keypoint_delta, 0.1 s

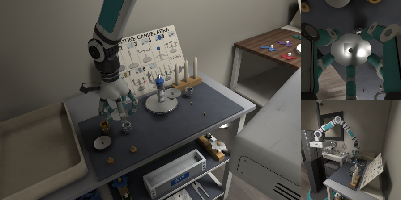R -161 462 569, 0 100 0, 76 0 65, 61, tips 0 -39 146, 37 -13 147, 23 32 147, -22 31 146, -37 -12 147. Base. Camera 1437, -6 59 81, 99 10 0

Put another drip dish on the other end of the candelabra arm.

R516474545510500513492500488t500509497i488505496m493490496r507491496l513503496 B500500500
